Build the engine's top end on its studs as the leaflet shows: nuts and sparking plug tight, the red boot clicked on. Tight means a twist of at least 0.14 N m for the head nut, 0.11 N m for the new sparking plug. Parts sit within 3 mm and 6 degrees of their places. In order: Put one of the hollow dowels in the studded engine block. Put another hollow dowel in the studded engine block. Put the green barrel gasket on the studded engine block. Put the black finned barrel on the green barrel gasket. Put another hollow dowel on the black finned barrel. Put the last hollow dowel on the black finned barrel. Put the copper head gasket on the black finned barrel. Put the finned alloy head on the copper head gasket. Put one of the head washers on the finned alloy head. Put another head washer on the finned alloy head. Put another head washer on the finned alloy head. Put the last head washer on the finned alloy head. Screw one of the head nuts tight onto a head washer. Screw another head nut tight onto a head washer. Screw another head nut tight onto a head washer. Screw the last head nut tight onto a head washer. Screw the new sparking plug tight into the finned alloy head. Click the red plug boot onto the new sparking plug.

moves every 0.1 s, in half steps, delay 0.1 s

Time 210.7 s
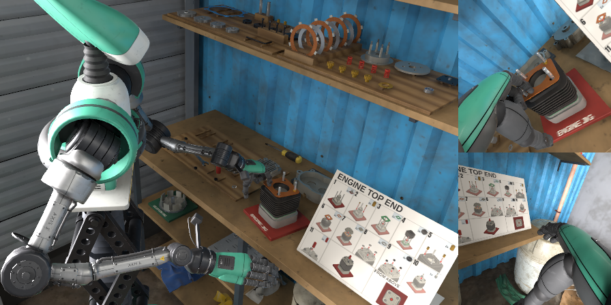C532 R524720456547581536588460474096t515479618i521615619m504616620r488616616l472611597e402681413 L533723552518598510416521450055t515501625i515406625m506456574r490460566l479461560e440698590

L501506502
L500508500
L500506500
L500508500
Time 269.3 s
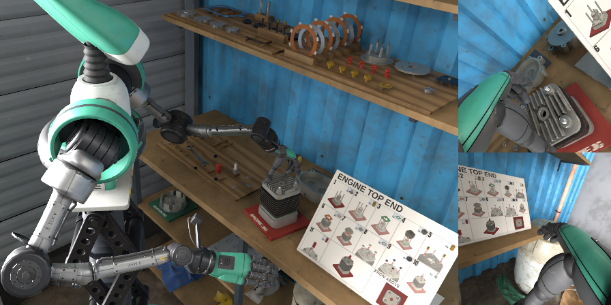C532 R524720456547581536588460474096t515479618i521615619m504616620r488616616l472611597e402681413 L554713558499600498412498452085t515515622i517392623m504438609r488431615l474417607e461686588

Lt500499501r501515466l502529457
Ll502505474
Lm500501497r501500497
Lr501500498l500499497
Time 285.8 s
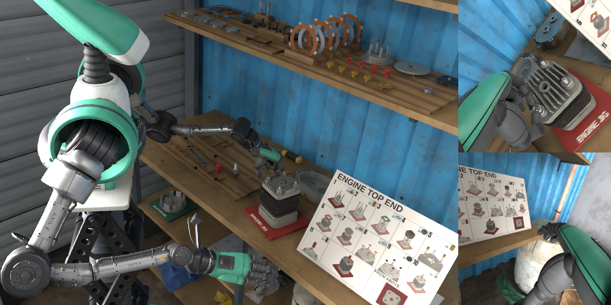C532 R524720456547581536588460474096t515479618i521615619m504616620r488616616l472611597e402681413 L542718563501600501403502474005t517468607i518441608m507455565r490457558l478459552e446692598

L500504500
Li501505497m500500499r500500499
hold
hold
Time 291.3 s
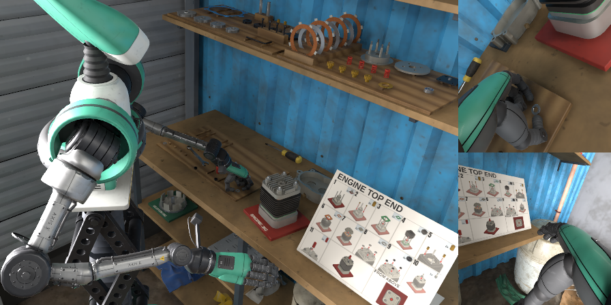C532 R524720456547581536588460474096t515479618i521615619m504616620r488616616l472611597e402681413 L519760598500600500402500479013t517472607i517432608m507456574r490460566l478461559e415691614

Li501505500
Li501505500
L497502500t500499500i500505500
Lt500498500i500504500
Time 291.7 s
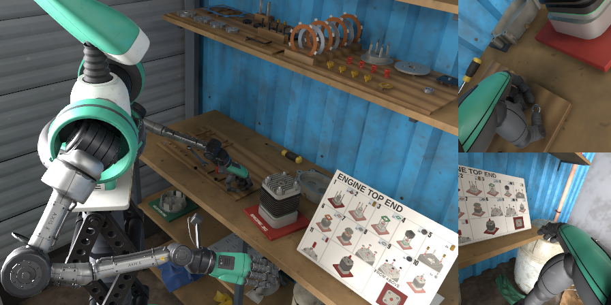C532 R524720456547581536588460474096t515479618i521615619m504616620r488616616l472611597e402681413 L519760597500600500402500479008t517469606i518437607m507456574r490460566l478461559e415691614

Lt500497500i500504500
Lt500497500i500504500
Lt500501500i500501500
Lt500498498i500503498m500500499r500500499l501500499
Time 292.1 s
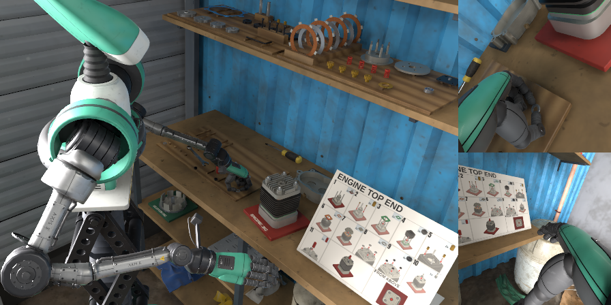C532 R524720456547581536588460474096t515479618i521615619m504616620r488616616l472611597e402681413 L519760597500600500402500479005t517468607i518440608m507456574r490460566l478461559e415691614

Li501503498m500500497r500500497l501499497
Lt501496499i501504499
Lm500500497r500500497l501500497
Lm500500497r500500497l500500498
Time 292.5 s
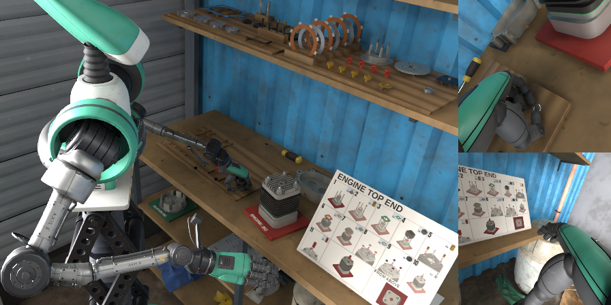C532 R524720456547581536588460474096t515479618i521615619m504616620r488616616l472611597e402681413 L519760597500600500402500479004t518467606i518440607m507456571r490460563l479460557e415691614

Lt500496498m500500497l500500498
Lm500500497r500500497l500500498
hold
L500498500m500500497r500499498l500499498
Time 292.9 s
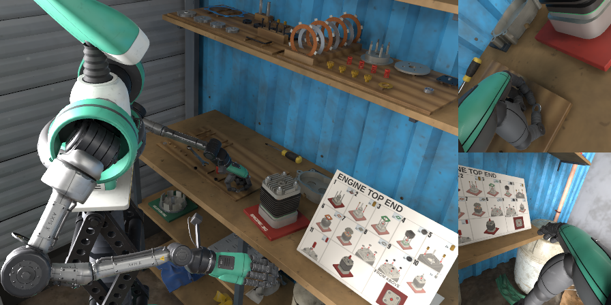C532 R524720456547581536588460474096t515479618i521615619m504616620r488616616l472611597e402681413 L519760597500600500402500479004t518467606i519440608m507456568r490460560l479460554e415691614

L500492500
L500484500
L502480499i500505498m500499499r500499499
L503478497
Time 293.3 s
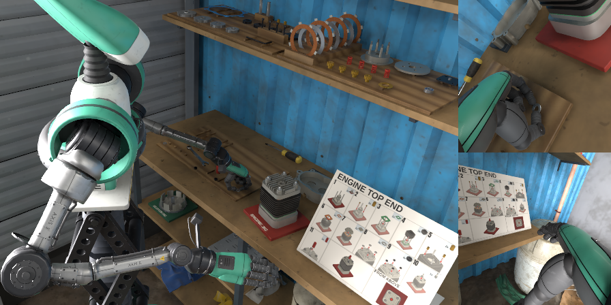C532 R524720456547581536588460474096t515479618i521615619m504616620r488616616l472611597e402681413 L519759597500600500402500479004t518467606i519440608m507456565r490459558l478459552e415690614

L509466492
L521448485500498500500t500498499i501503498m500500501
L532430476m500501502r500500501l500500501
L541414465m500501502r500500502l500500502
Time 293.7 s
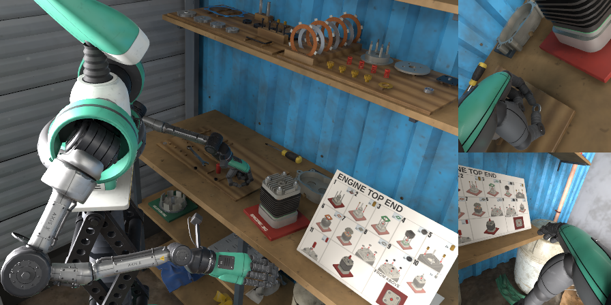C532 R524720456547581536588460474096t515479618i521615619m504616620r488616616l472611597e402681413 L521751596500600500402500478004t518467606i518440608m507455564r490458558l478459552e416690615

L549402459500498500500m500501502
L555398456
L558400454500498500500
L559402452500498500500
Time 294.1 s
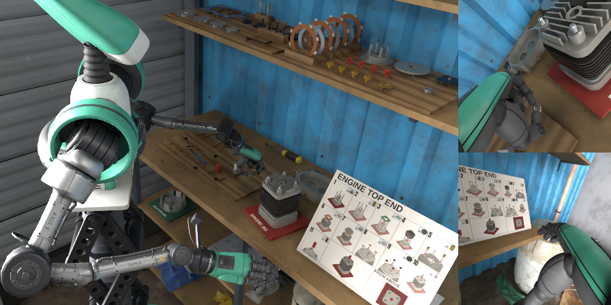C532 R524720456547581536588460474096t515479618i521615619m504616620r488616616l472611597e402681413 L530732588500600500403500477004t518467607i519440608m507457567r490458560l478459554e427690613

L563416447
L571434442500498500500
L579458436500496500500
L585478430
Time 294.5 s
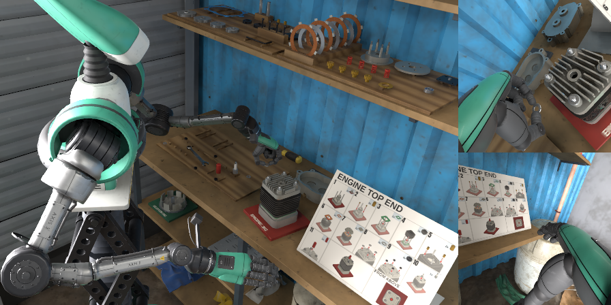C532 R524720456547581536588460474096t515479618i521615619m504616620r488616616l472611597e402681413 L544714577500600500403500476004t518467607i519440608m507457567r490458560l478459554e445689605

L581496431500498500500
L570504440
L552508456502498499500
L533508474500498497500t500497499i500504498
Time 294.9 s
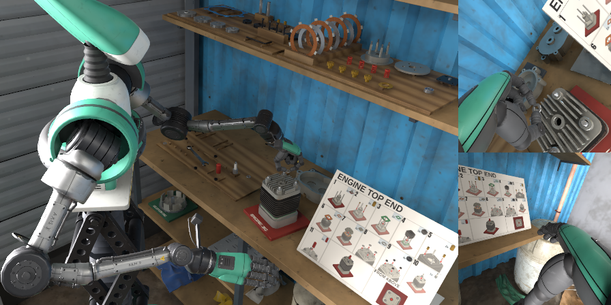C532 R525720456547581536588460474096t515479618i521615619m504616620r488616616l472611597e402681413 L560712563499600500403499474004t518467607i519440608m507457567r490458560l478459554e461684591

L517508489t500496498m500499499r499500499l501500499
L506504498
Lt500498499
Lm500500501r500500501l500500501
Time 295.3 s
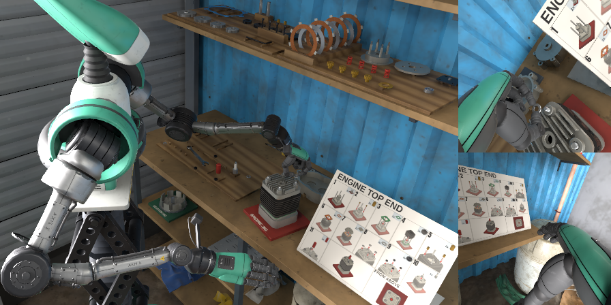C532 R524720456547581536588460474096t515479618i521615619m504616620r488616616l472611597e402681413 L565713559500600500404500474004t517467607i518441608m507456566r490459559l479459553e465683587

hold
L500504497i500503499e504494507
L502510493e506492508
L502516490500500503500e508492504
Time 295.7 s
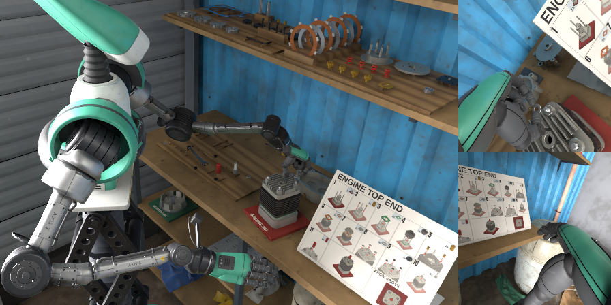C532 R524720456547581536588460474096t515479618i521615619m504616620r488616616l472611597e402681413 L565714558500600500404500474004t517468607i518441608m507456567r490459560l478459554e465682587

L501520492e506494500
L500514494e504496502
L502506499
L500502500
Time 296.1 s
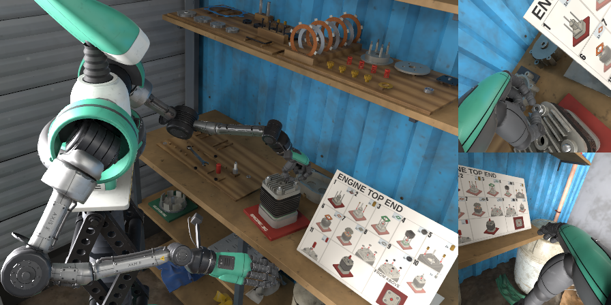C532 R524720456547581536588460474096t515479618i521615619m504616620r488616616l472611597e402680413 L566717557499600500404499474004t517468607i518441608m507456567r490459560l478459554e466681588

hold
hold
L500502500
L501506502
L501510502
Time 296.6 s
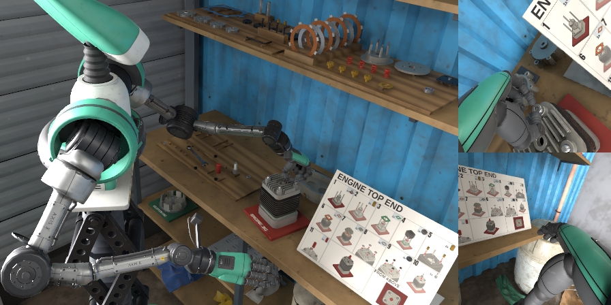C532 R524720456547581536588460474096t515479618i521615619m504616620r488616616l472611597e402681413 L566718557499600500404499474004t517468607i518441608m507456567r490459560l478459554e466681588

L501512502
L500510500
hold
hold
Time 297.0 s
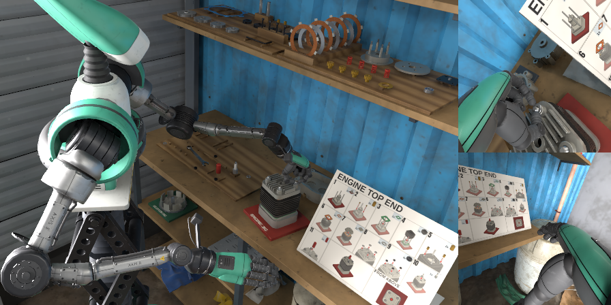C532 R524720456547581536588460474096t515479618i521615619m504616620r488616616l472611597e402681413 L566720557499600500404499474004t517468607i518441608m507456567r490459560l478459554e466681588

hold
Lt500499499i500502499
Lt500499500i500501500
Lt500501500i500499500
Lt500502500i500498500
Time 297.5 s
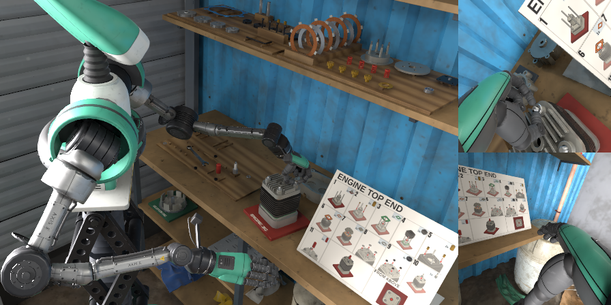C532 R524720456547581536588460474096t515479618i521615619m504616620r488616616l472611597e402681413 L566720557499600500404499474004t517468607i518441608m507456567r490459560l478459554e466681588

Lt500503500i500497500
Lt500504500i499494500m500501503r500500502l500500502
Lt500502500m500501505r500500503
Lm500500505
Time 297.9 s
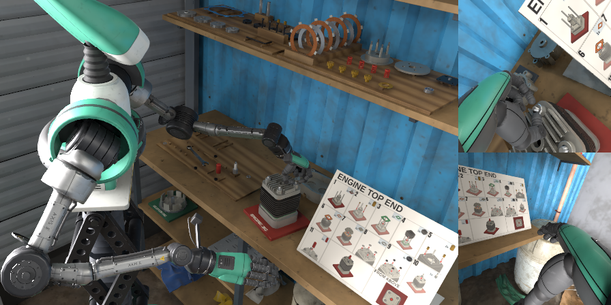C532 R524720456547581536588460474096t515479618i521615619m504616620r488616616l472611597e402681413 L566720557499600500404499474009t517471607i518437608m507456568r490459561l478459555e466681588

Lr500500502l500500502
Lm500500502r500500502
hold
Lr500500502
Lr500501501l501501501
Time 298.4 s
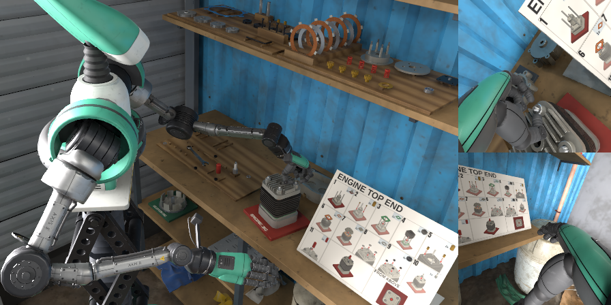C532 R524720456547581536588460474096t515479618i521615619m504616620r488616616l472611597e402681413 L566720557499600500404499474011t518472607i517434608m507457574r490459565l478459558e466681588

L500494500r500501501
L500480500r500501501
L497474503t500503499i500498499l500501501
L491480511500498500500
L475488524i500498500
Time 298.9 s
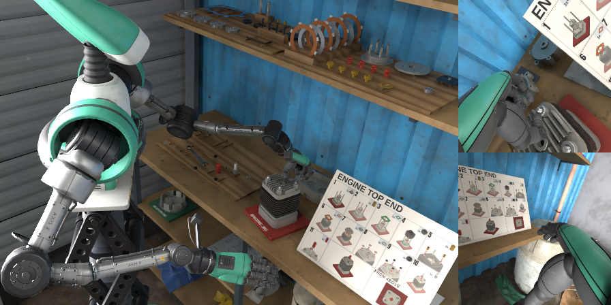C532 R524720456547581536588460474096t515479618i521615619m504616620r488616616l472611597e402681413 L566717557499600500404499474012t518472607i517433608m507457574r490460566l479461559e466681588

L459490538500496500500
L442490555500494500500
L425490572498492501500
L415492582498492501500
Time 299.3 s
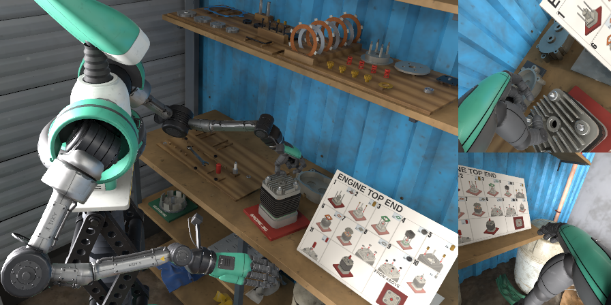C532 R525720456547581536588460474096t515479618i521615619m504616620r488616616l472611597e402681413 L558714565499600500404499471015t518474606i517432608m507457574r490460566l478461560e459684595

L411496586501490502500e417508576
L408504586501490502500e412500575
L408512586500490503500
L411520586500492503500
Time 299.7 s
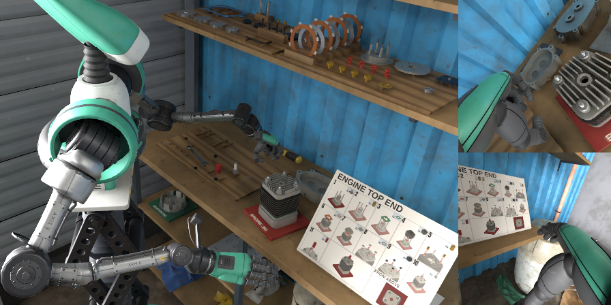C532 R524720456547581536588460474096t515479618i521615619m504616620r488616616l472611597e402681413 L539714582500600500407500464015t518474606i517432608m507457574r490460566l478461560e442686611

L411526586501492502500
L412530585500492500500
L411532584498490501500
L411532584498490501500
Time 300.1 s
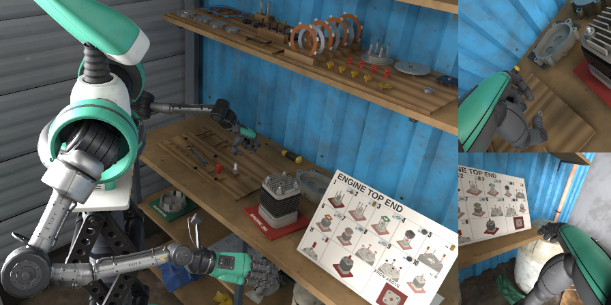C532 R524720456547581536588460474096t515479618i521615619m504616620r488616616l472611597e402681413 L519720603500600500409500458015t518474606i517432608m507457574r490460566l478461560e414679626

L411532584501492502500
L412532582501492502500
L412532582501492502500
L412532582500490500500
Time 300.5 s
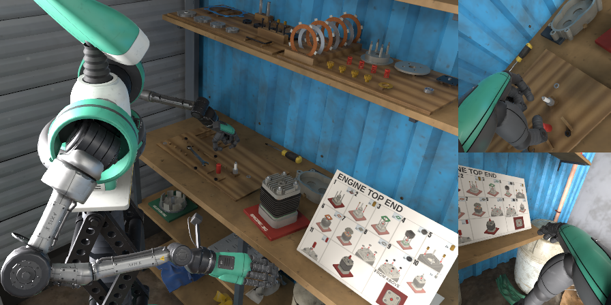C532 R524720456547581536588460474096t515479618i521615619m504616620r488616616l472611597e402681413 L502725618500600500412499452015t518474606i517432608m507457574r490460566l478461560e399669632

L411532584501490502500
L409534585501490502500e417496458
L411532586501492502500e423520437
L411532586501490502500e433542421
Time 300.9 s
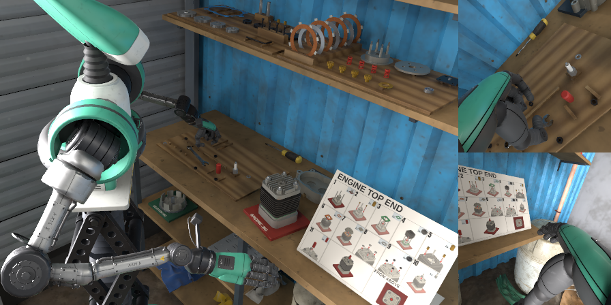C532 R524720456547581536588460474096t515479618i521615619m504616620r488616616l472611597e402681413 L484732636500600499415500447015t518474606i517432608m507457574r490460566l478461560e380664626

L411532584500490500500e448540423
L412534582500490500500e463530437
L411532584501492502500e474524448
L412532585501492502500e487524456
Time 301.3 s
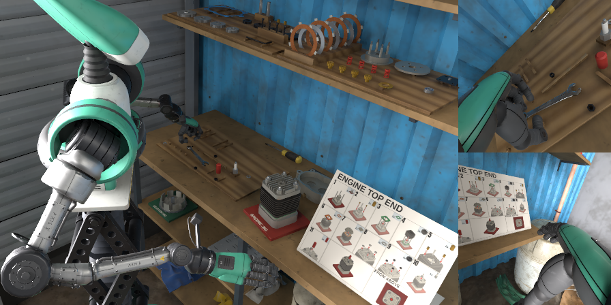C532 R524720456547581536588460474096t515479618i521615619m504616620r488616616l472611597e402681413 L463740656500600499420500440015t518474606i517432608m507457574r490460566l478461560e367672609

L414532584500490500500e491512474
L415532582500490500500e499512483
L417534578501492502500e503510495
L428532566501494502500
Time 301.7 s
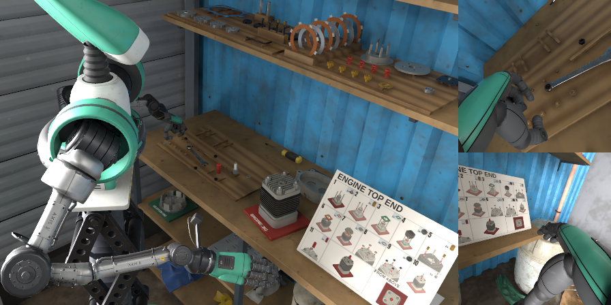C532 R524720456547581536588460474096t515479618i521615619m504616620r488616616l472611597e402681413 L444747674500600499424499435015t518474606i517432608m507457574r490460566l478461560e366675605

L445530552501494502500
L463526537
L481520518502498499500
L494512508
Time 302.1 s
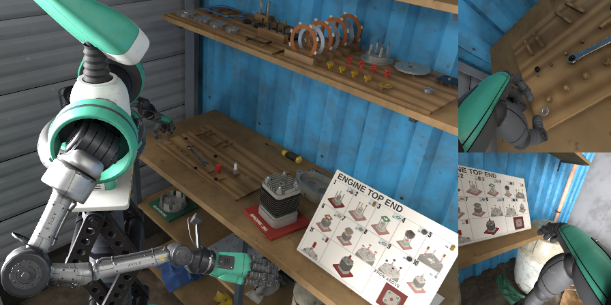C532 R524720456547581536588460474096t515479618i521615619m504616620r488616616l472611597e402681413 L434752683499600499426499433015t518474606i517432608m507457574r490460566l478461560e367674607

L498506501
hold
hold
L504504499
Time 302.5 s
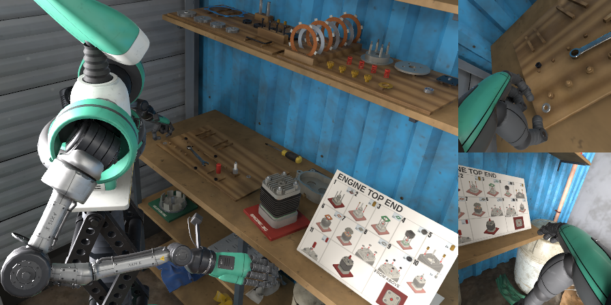C532 R524720456547581536588460474096t515479618i521615619m504616620r488616616l472611597e402681413 L433754684500600500426500432015t518474606i517432608m507457574r490460566l478461560e368675607

L509512498
L510522497
L510528497
L506524498
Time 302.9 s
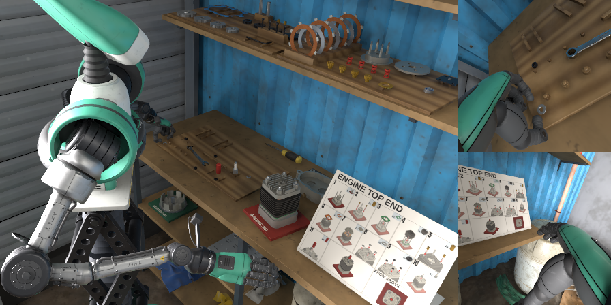C532 R524720456547581536588460474096t515479618i521615619m504616620r488616616l472611597e402681413 L435757684500600500426500432015t518474606i517432608m507457574r490460566l478461560e369676607

L502516499
L500508500
hold
hold
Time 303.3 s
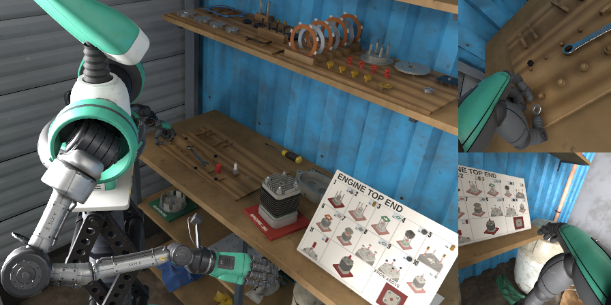C532 R524720456547581536588460474096t515479618i521615619m504616620r488616616l472611597e402681413 L436760684500600500426500432015t518474606i517432607m507457574r490460566l478461560e371678608

hold
hold
L500502500
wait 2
Li499499501
Lt500496501i500504501
hold
L499504498t500496500i501505500
Lt500497500i501505500
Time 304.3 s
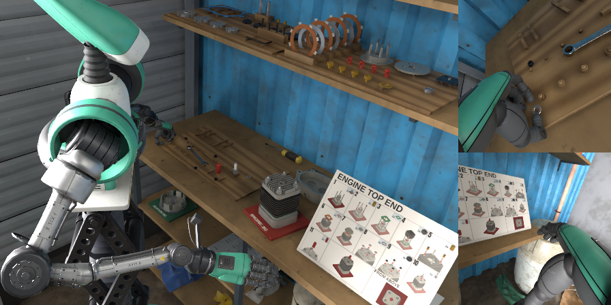C532 R524720456547581536588460474096t515479618i521615619m504616620r488616616l472611597e402681413 L436760684500600500426500432010t518471607i517435608m507457574r490460566l478461560e371678608

L497502497i501505500
Lt500498500i500505500
Lt500498500i500505500
L500502500t500497500i500505500
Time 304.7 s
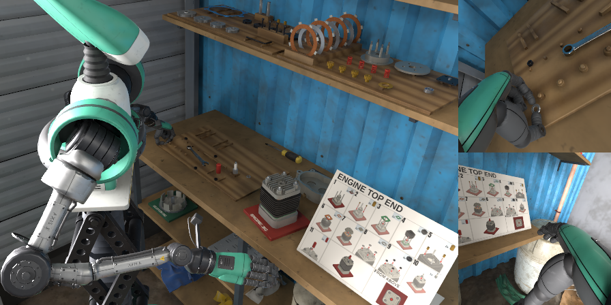C532 R524720456547581536588460474096t515479618i521615619m504616620r488616616l472611597e402681413 L436760684500600500426500432004t518468607i518440608m507457574r490460566l478461560e371678607

Lt500497500i501505500
Lt500499499i500502499r500500499
Lt501497497i501503497m500500497r500500497l501499498
hold
Lt500495498i501505499m500500497r500500497l501499497
